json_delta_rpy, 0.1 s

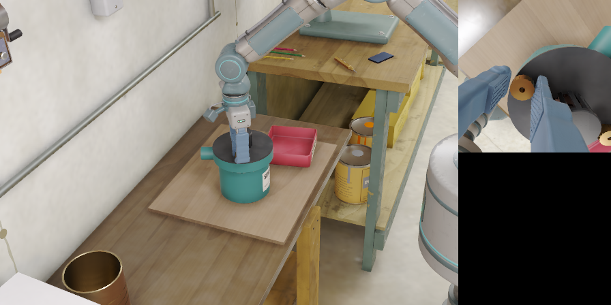R 604 201 172, -1 0 -100, 66 -75 -1, 29. Base. Camera -58 1294 1017, 45 -70 -55, -86 -50 -6

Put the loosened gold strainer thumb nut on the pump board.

{"arm": {"position": {"x": -0.7, "y": 0.5, "z": -0.2}, "rotation": {"roll": 0.0, "pitch": 0.0, "yaw": -0.8}, "grip": 0.01}}
